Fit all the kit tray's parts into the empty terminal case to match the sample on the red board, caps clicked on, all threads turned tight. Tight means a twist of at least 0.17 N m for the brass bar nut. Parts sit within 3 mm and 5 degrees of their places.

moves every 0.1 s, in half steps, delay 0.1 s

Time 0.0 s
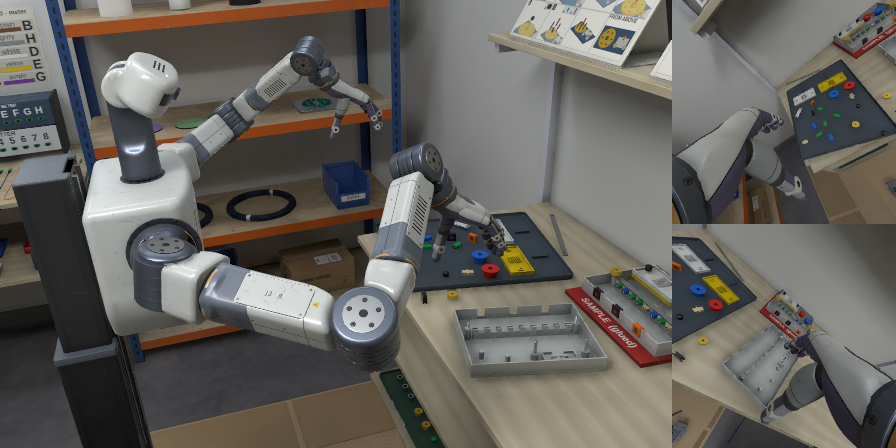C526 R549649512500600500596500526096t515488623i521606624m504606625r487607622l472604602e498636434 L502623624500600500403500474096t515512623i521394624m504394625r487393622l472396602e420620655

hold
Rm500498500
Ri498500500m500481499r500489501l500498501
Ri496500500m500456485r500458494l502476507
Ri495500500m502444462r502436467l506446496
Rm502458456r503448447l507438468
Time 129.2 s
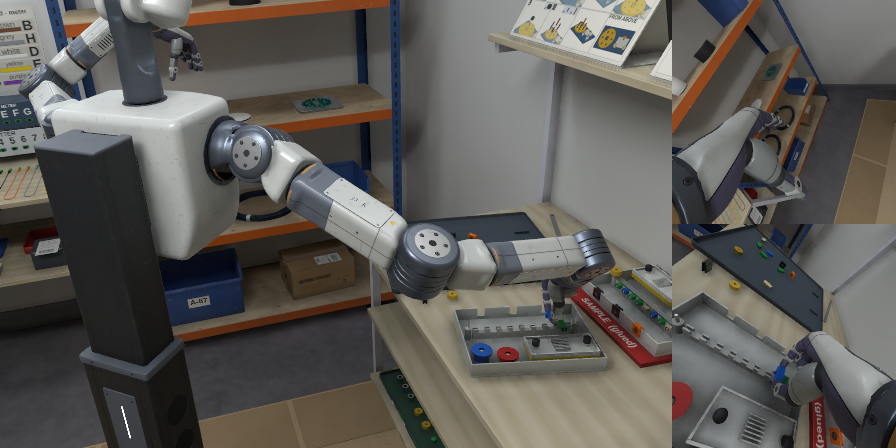C526 R596692518499600500501500600012t515528623i516566625m507545562r490543556l478542551e524629470 L390590675500600500458500409096t515512623i521394624m504394625r487393622l472396602e313587632

hold
hold
hold
hold
R502504499
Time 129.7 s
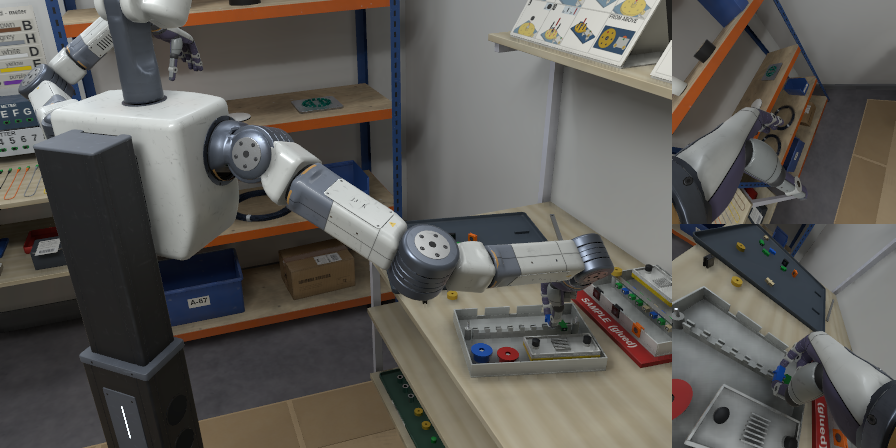C526 R596694518500600500501500600012t516528624i516566625m507545562r490543556l478542551e524630471 L390590675500600500458500409096t515512623i521394624m504394625r487393622l472396602e313587632

R503508501
R503508501
R503508501
R500506500
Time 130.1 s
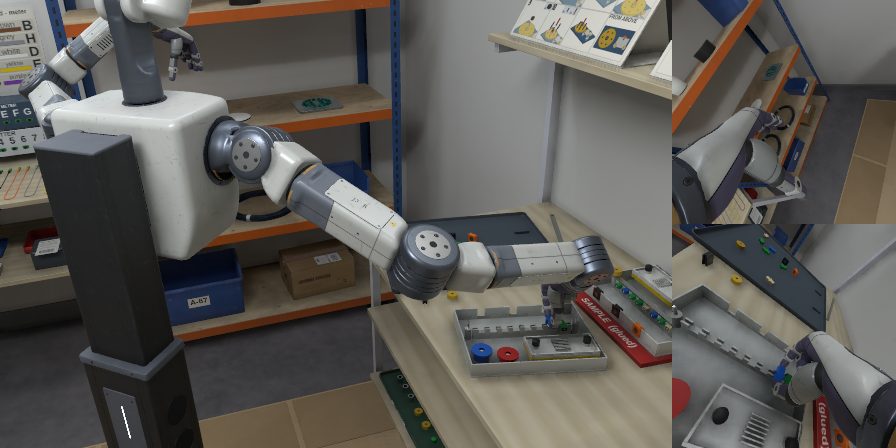C526 R597695518500600500501500600012t516528624i516566625m507545562r490543556l478542551e524631472 L390590675500600500458500409096t515512623i521394624m504394625r487393622l472396602e313587632

R500506500
R500508500
R500510500
R499512498
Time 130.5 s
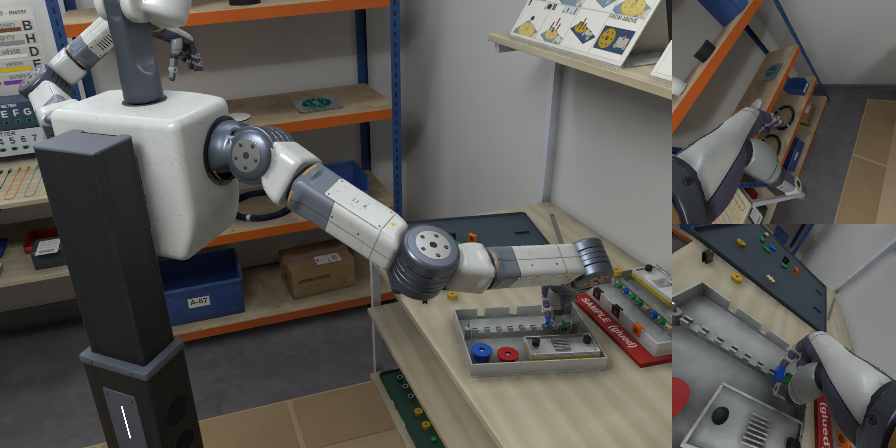C526 R597696518500600500501500600012t516528624i516566625m507545562r490543556l478542551e524631473 L390590675500600500458500409096t515512623i521394624m504394625r487393622l472396602e313587632

hold
R500504500
hold
hold
hold
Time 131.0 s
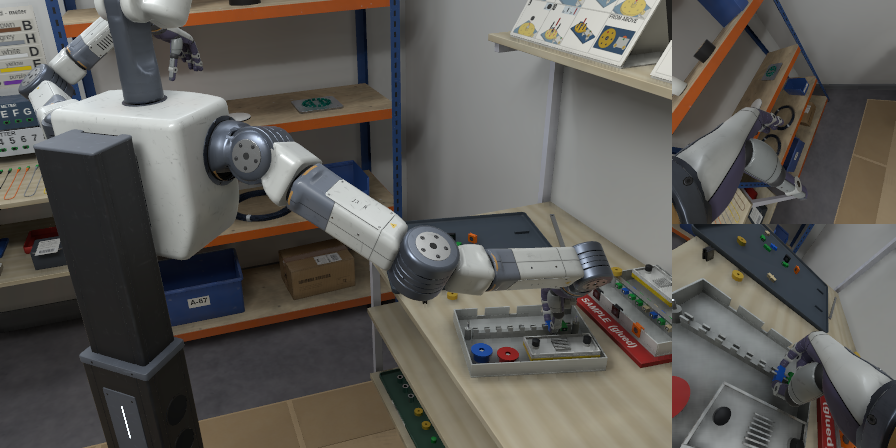C526 R597697518500600500501500600012t516528624i516566625m507545562r490543556l478542551e524632473 L390590675500600500458500409096t515512623i521394624m504394625r487393622l472396602e313587632

R500498500t501507498i501493498
Rt499500500i500499500
R500496500t500498500i500502500
R500492500t500496500i500504500
R500474500t500496500i500504500e503482488
R499454503500498500500
R491434515t500496500m500499505r500498504l501499503
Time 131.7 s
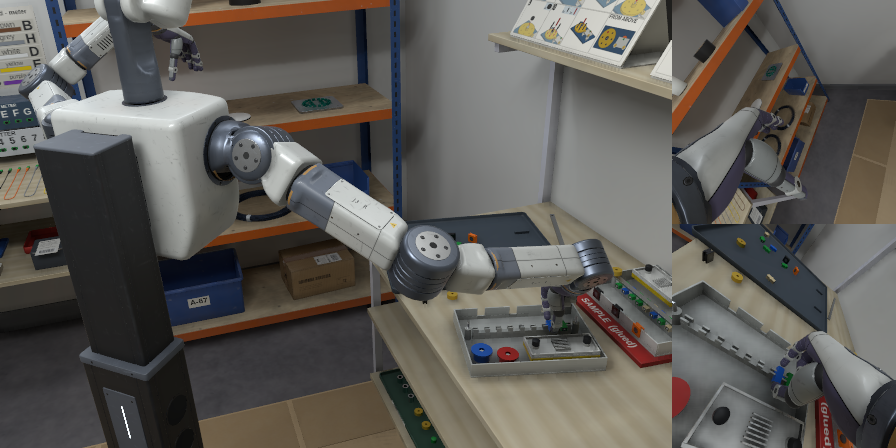C526 R597695518500600500501500600018t516525624i516570625m507545562r490543556l478542551e524631472 L390590675500600500458500409096t515512623i521394624m504394625r487393622l472396602e313587632

R480426535500496500500i500502500m500498507r500499503l500499503
R461438567500492500500t500497500m500498508r500498507l501498506
R445460596501490502500i499502500m499500506r500499504l500499503
R435482613501490502500m499500505r500500504e507496506
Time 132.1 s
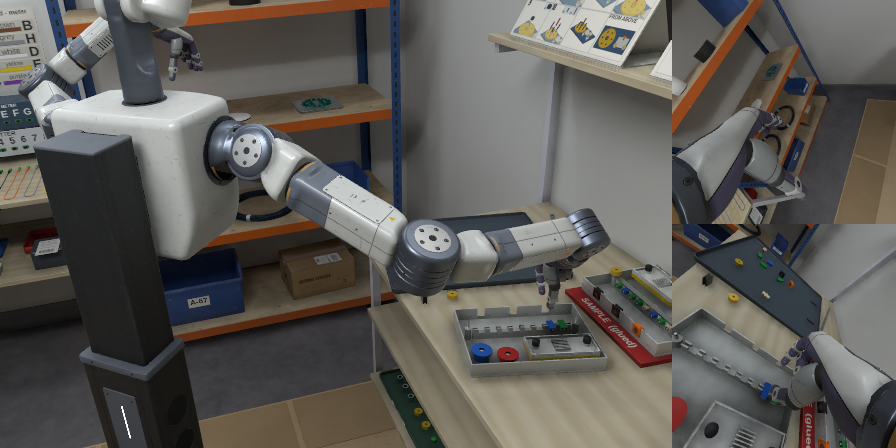C526 R591681527500600500497500600022t515521624i516573625m507543570r490541561l478540555e524626468 L390590675500600500458500409096t515512623i521394624m504394625r487393622l472396602e313587632

R434494615501488502500r500500502l500500502e513492514
R433498616502488499500m500500502r500500502l500500503e518492523
R433500616502486499500r500500502l501500502e522490532
R433500616503486501500r500500502l501500502
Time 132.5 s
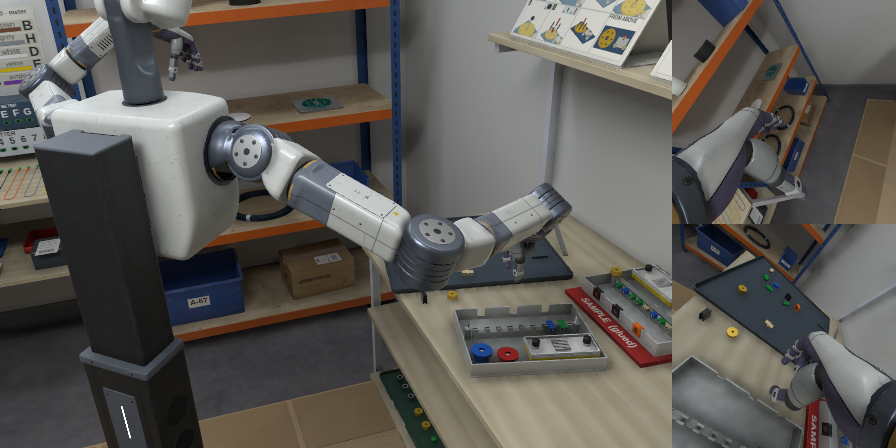C526 R579680550500600500489500599023t515520624i515574625m506543574r490541564l478539558e527624471 L390590675500600500458500409096t515512623i521394624m504394625r487393622l472396602e313587632

R433500616501486502500r500499501
R433500616500486500500r500499501
R435500617502486499500
R433500618503486501500
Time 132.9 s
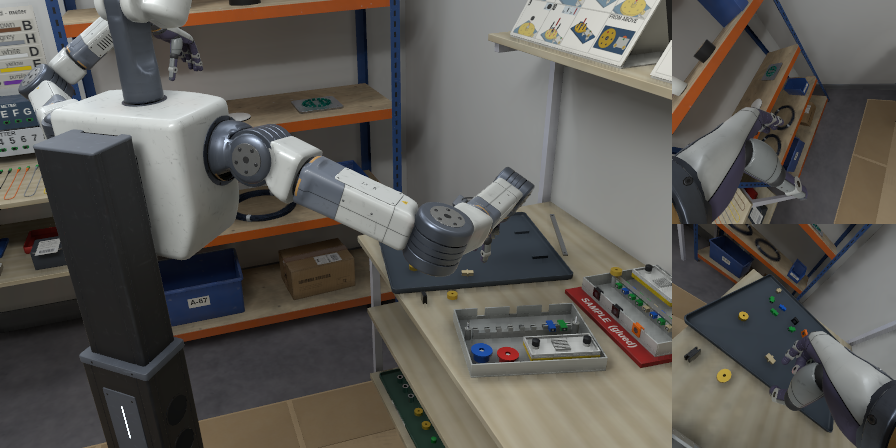C526 R567680570500600499480501598024t515520624i515574625m506543574r490540566l479539559e531624479 L390590675500600500458500409096t515512623i521394624m504394625r487393622l472396602e313587632

R433500616503486501500
R433500616500486500500
R433500616500486500500
R433500618500486500500
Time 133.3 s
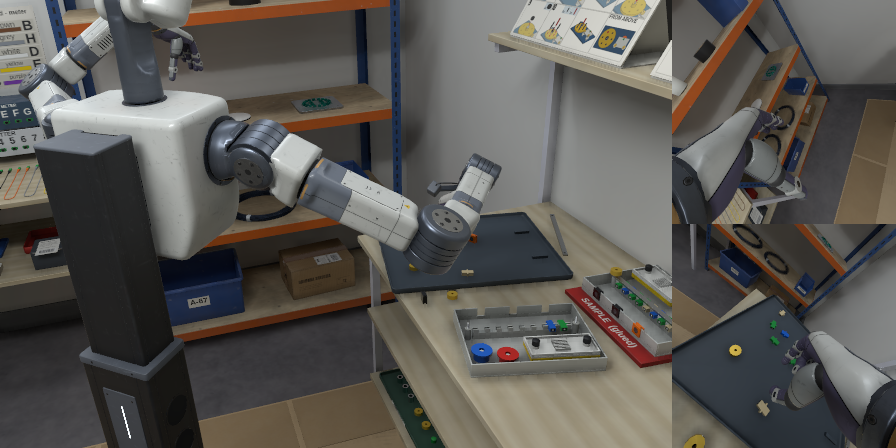C526 R554680592499600500471500596024t515520624i515574625m506543574r490540566l479539559e532633496 L390590675500600500458500409096t515512623i521394624m504394625r487393622l472396602e313587632

R434502615502488499500
R434510614502490499500
R437522606500490500500
R452544580500492500500
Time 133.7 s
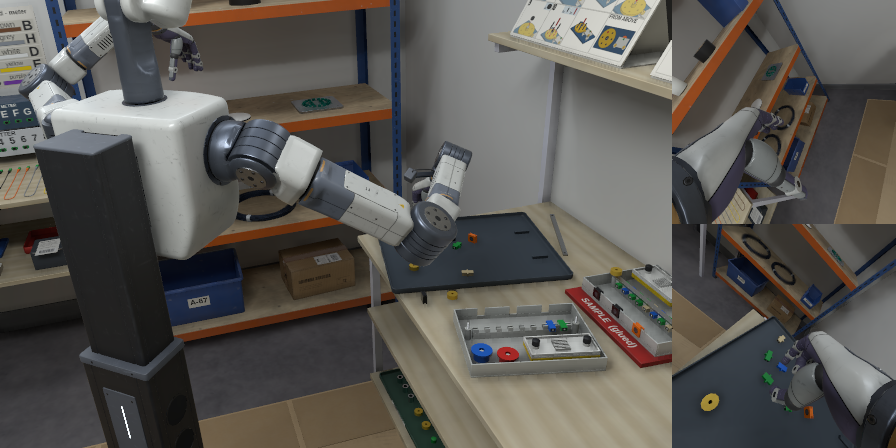C526 R540681618499600500462500593024t515520624i515574625m506543574r490540566l479539559e528642523 L390590675500600500458500409096t515512623i521394624m504394625r487393622l472396602e313587632

R471560549500494500500
R487564521502496499500
R496550506
R501530497
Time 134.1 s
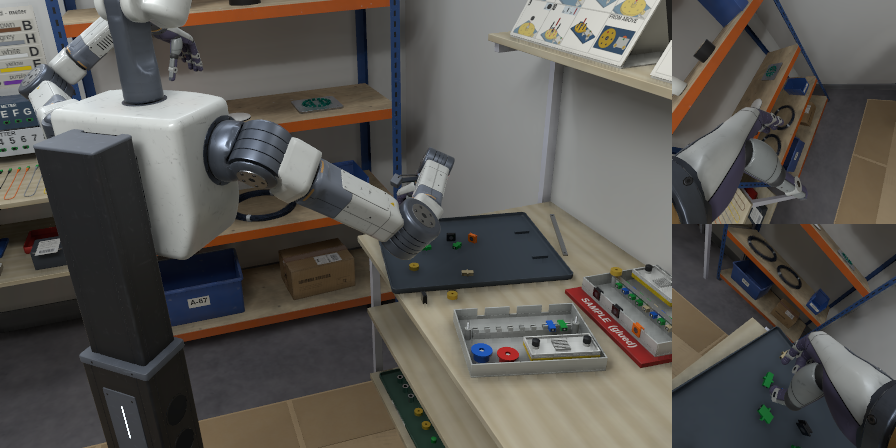C526 R535691628499600499458500591024t515520624i515574625m506543574r490540566l479539559e524645530 L390590675500600500458500409096t515512623i521394624m504394625r487393622l472396602e313587632

hold
hold
hold
R503512501
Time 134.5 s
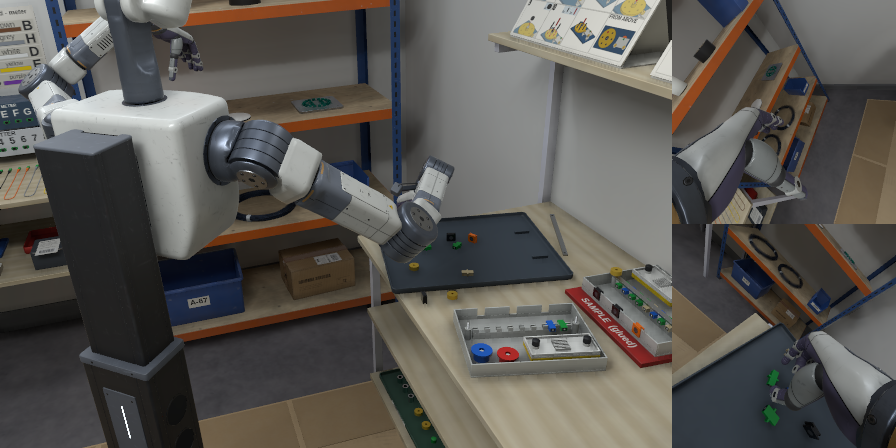C526 R535695628500600500458500591024t515520624i515574625m506543574r490540566l479539559e523646530 L390590675500600500458500409096t515512623i521394624m504394625r487393622l472396602e313587632

R503524501499498498500
R503534501
R503532501
R500524500
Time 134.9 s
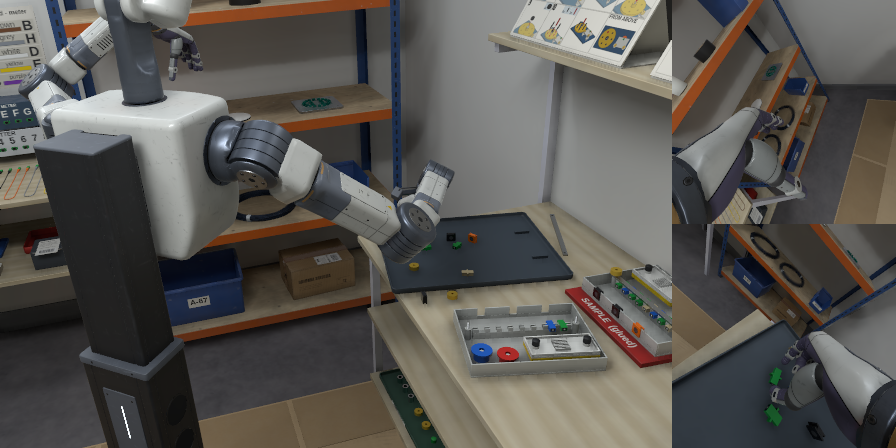C526 R535698628500600500458500591024t515520624i515574625m506543574r490540566l479539559e522647530 L390590675500600500458500409096t515512623i521394624m504394625r487393622l472396602e313587632

R498514501
hold
Ri500500501
hold
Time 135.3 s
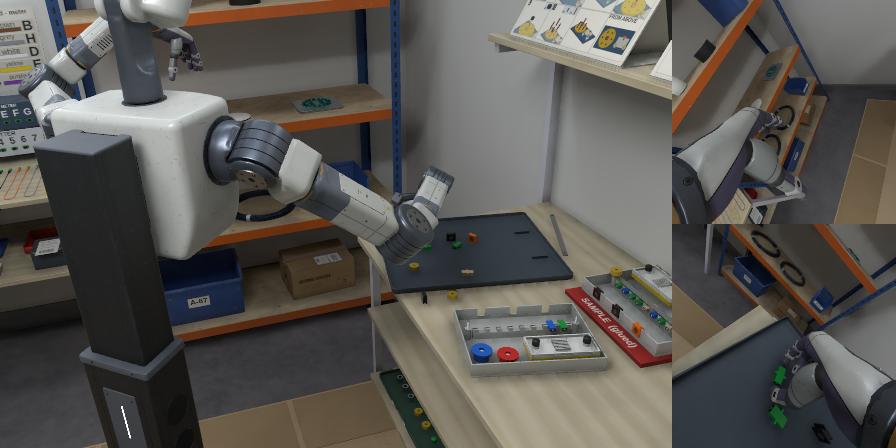C526 R535701628500600500458500591023t515520624i515573625m506543574r490540566l479539559e521648531 L390590675500600500458500409096t515512623i521394624m504394625r487393622l472396602e313587632

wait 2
Rt500510500i500495500
hold
Rt500505501i500494500
Rt500503501i500493500
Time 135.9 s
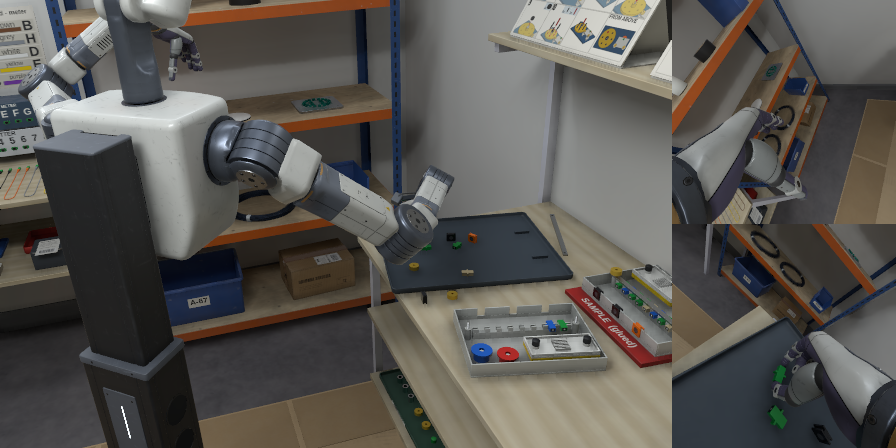C526 R535701628500600500458500591014t515528624i515571626m506543574r490540566l479539559e521648531 L390590675500600500458500409096t515512623i521394624m504394625r487393622l472396602e313587632

Rt500502500
R503506497t500504499i501494499
Rt501509497i502489497m500500498r500500498l500500498
Rt501515496i503483495m500500497r500500497
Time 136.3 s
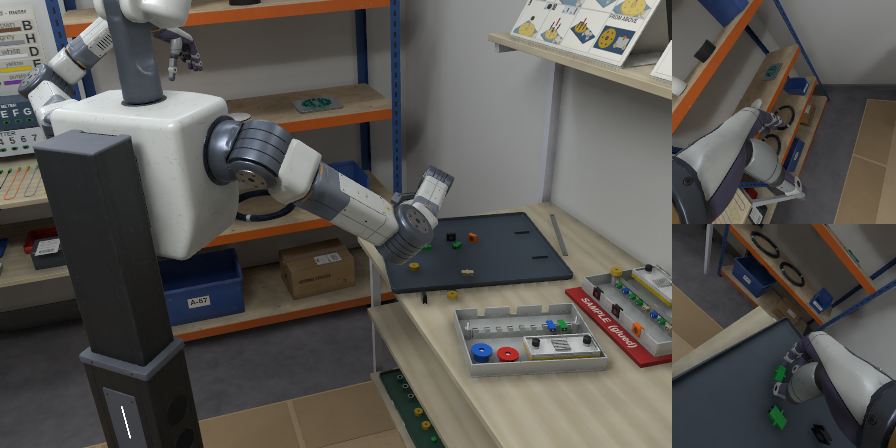C526 R535701628500600500458500591012t515529624i515568626m506543574r490540566l479539559e521648531 L390590675500600500458500409096t515512623i521394624m504394625r487393622l472396602e313587632

R501494497t501515495i502483495m500500497l501500497
R501472497t501516495m500500497r500500497
R503440497500502500500m500500497r500500497l501501498
R506412493500504500500m500500497l500500498
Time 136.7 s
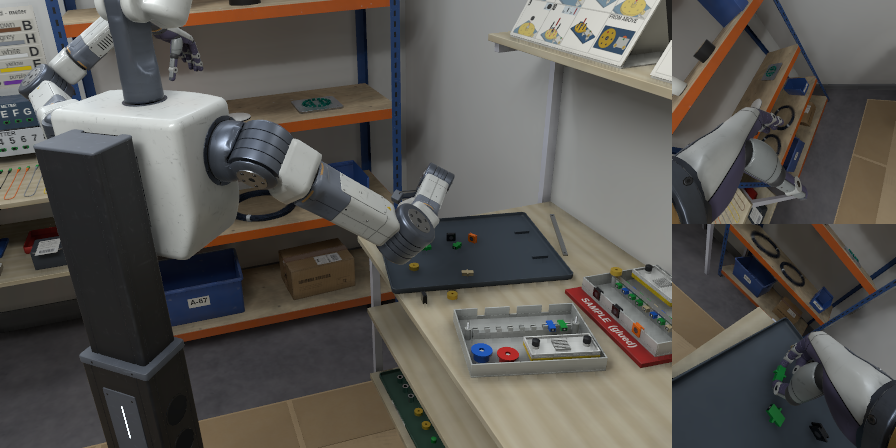C526 R535698628500600500458500591011t515530624i515567625m506543570r490540562l479539556e522648530 L390590675500600500458500409096t515512623i521394624m504394625r487393622l472396602e313587632

R515410469500506500500m500500497r500500497l500500498
R535424435500508500500
R551448402498510501500m500500497r500501497l500501498
R558474388499510503500
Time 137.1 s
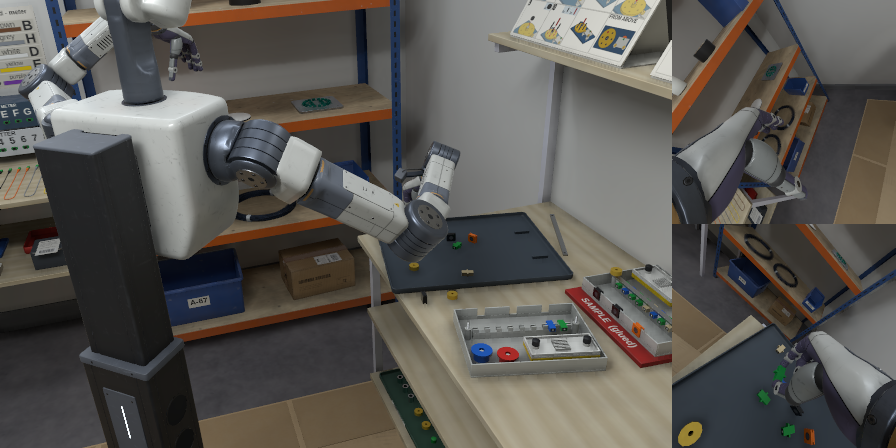C526 R540682619501600500462500592011t515530624i515567625m506543567r490540559l479540554e527643523 L390590675500600500458500409096t515512623i521394624m504394625r487393622l472396602e313587632

R561488380499512503500
R562498382500512500500i503483495m500501498r499501498l500501498
R562498382500514500500
R560500382500514500500
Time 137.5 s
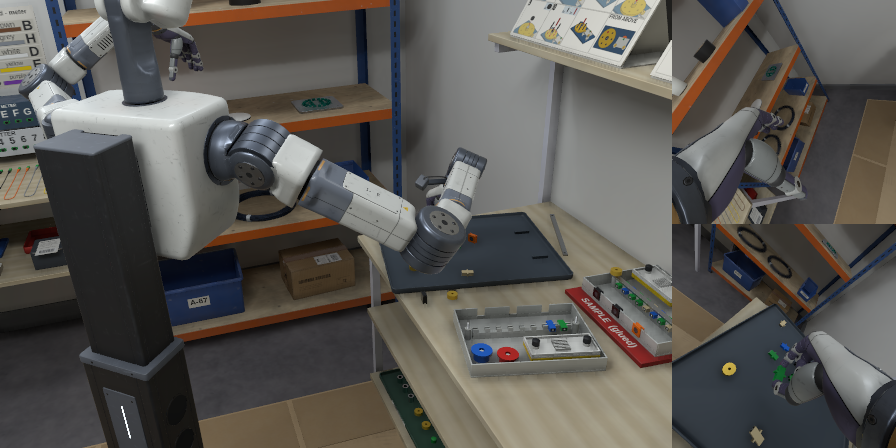C526 R551680596501600500470500595011t515530624i515567625m506544564r490541557l478541552e531636501 L390590675500600500458500409096t515512623i521394624m504394625r487393622l472396602e313587632

R560500382500514500500m500501499r500502499
R559500385500514500500
R557500390498512501500
R557500390498512501500
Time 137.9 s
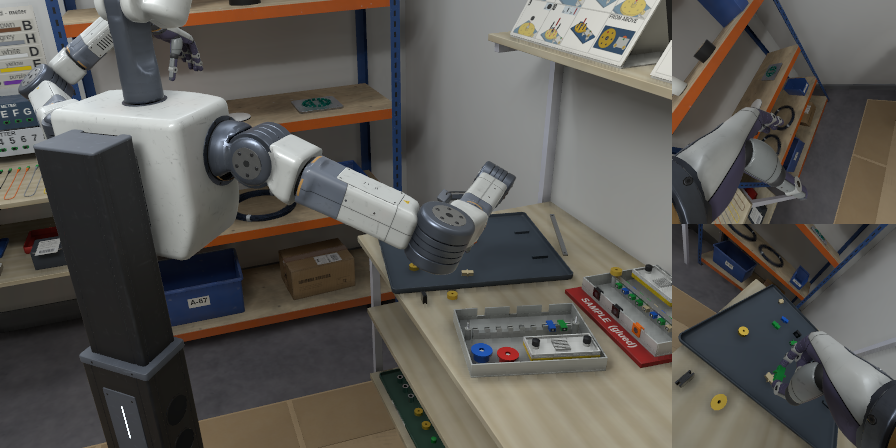C526 R564679571500600500480500598012t515530624i516567625m506545563r490543556l478541551e531622478 L390590675500600500458500409096t515512623i521394624m504394625r487393622l472396602e313587632

R558502388498514501500
R560502382498514501500
R561502380498514501500
R561502380499512498500
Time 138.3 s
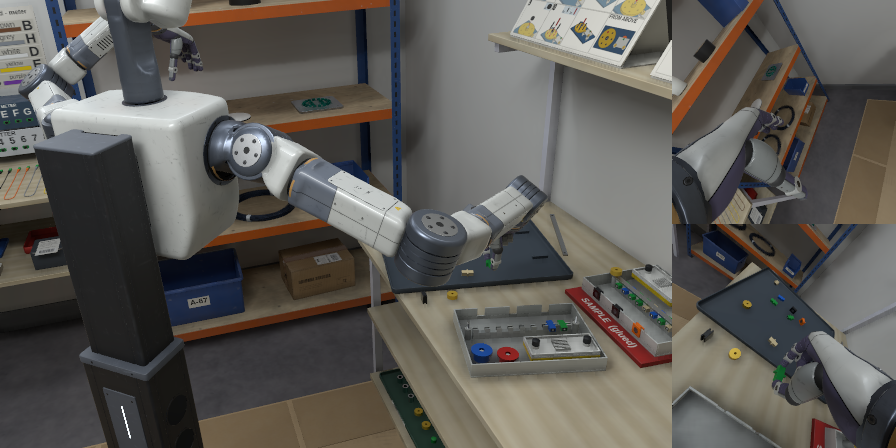C526 R574679551500600500488500599012t515530624i516567625m506545563r490543556l478541551e526623469 L390590675500600500458500409096t515512623i521394624m504394625r487393622l472396602e313587632

R561504380499512498500
R561512384498510501500e483506481
R554524394498510501500e494502492
R542546421498508501500
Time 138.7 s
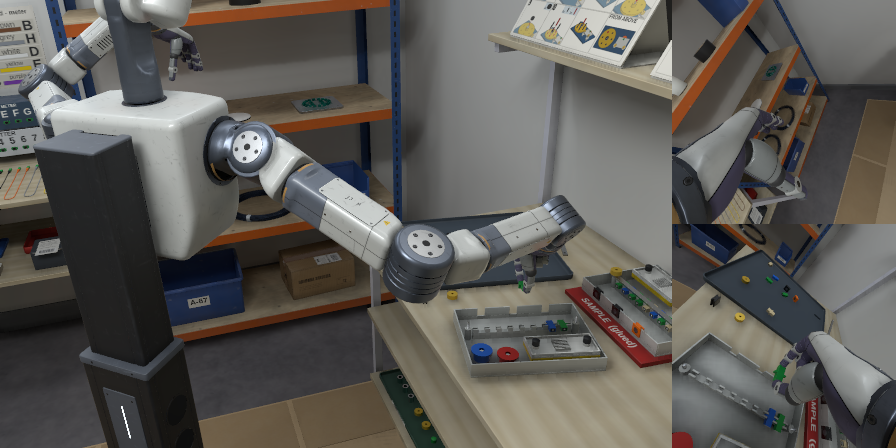C526 R586681528500600501496499600012t515530624i516567625m506545563r490543556l478541551e521626463 L390590675500600500458500409096t515512623i521394624m504394625r487393622l472396602e313587632

R526562449497506499500
R510560478t503516495
R504546494
R500524500
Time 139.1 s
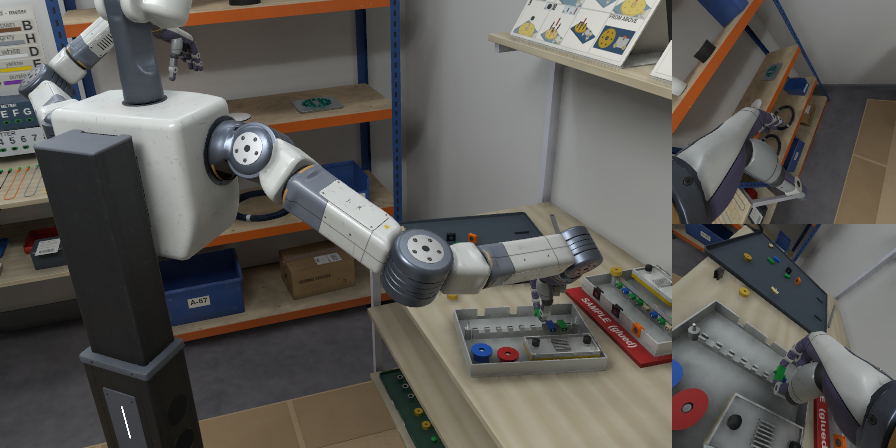C526 R591692518501600500499500600012t516530624i516567625m506545563r490543556l478541551e520630465 L390590675500600500458500409096t515512623i521394624m504394625r487393622l472396602e313587632

hold
hold
hold
R500502500
R499506498503500501500
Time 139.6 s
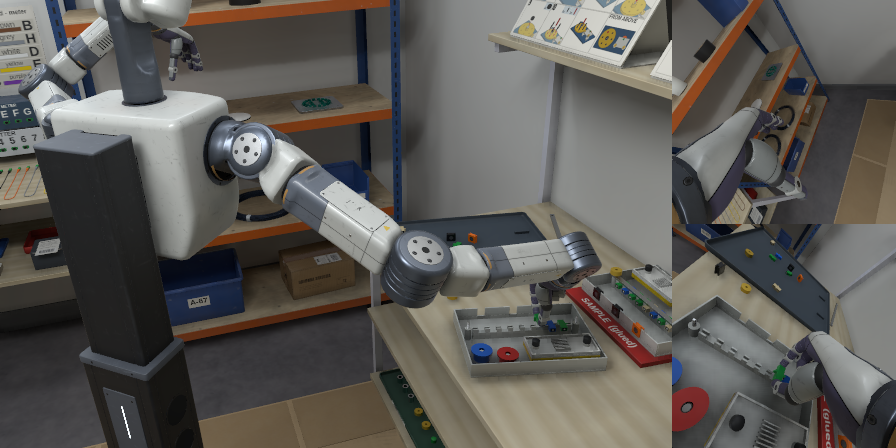C526 R591693518501600499499501600012t517530624i516567625m506545563r490543556l478541551e520630465 L390590675500600500458500409096t515512623i521394624m504394625r487393622l472396602e313587632

R500508496503498501500
R500508496
R499506498
R500506500
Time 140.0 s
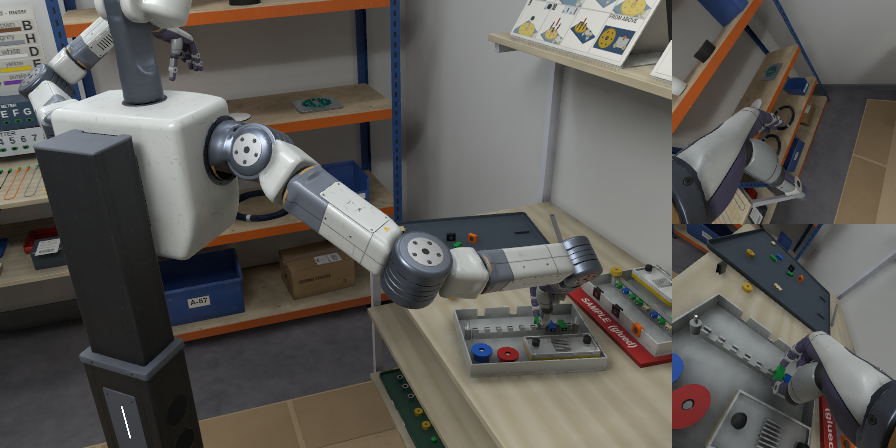C526 R591694518500600501498499600012t517530624i516567625m506545563r490543556l478541551e520631466 L390590675500600500458500409096t515512623i521394624m504394625r487393622l472396602e313587632

R500506500t501515496
R500504500
R500506500
R500508500
